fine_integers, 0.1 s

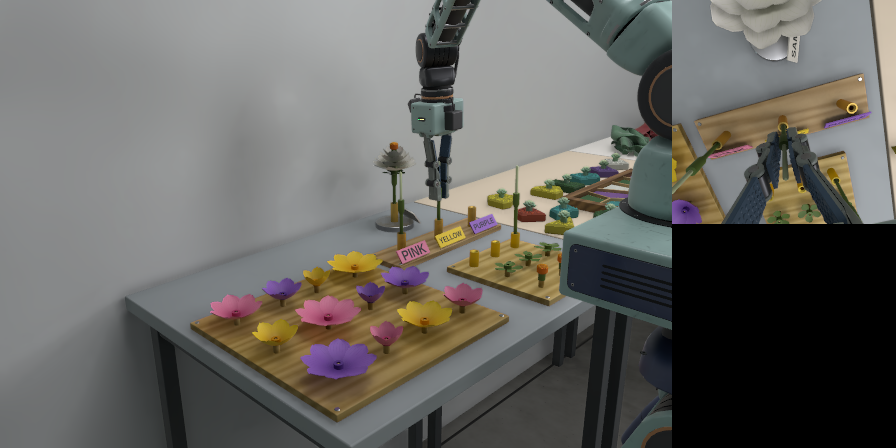R 572 -188 109, -3 -2 -100, 0 -100 2, 12. Base. Camera -254 817 475, 71 -62 -32, -67 -75 -4
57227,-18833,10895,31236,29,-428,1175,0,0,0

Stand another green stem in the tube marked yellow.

57230,-18831,10774,31235,26,-433,3692,-4,1,0
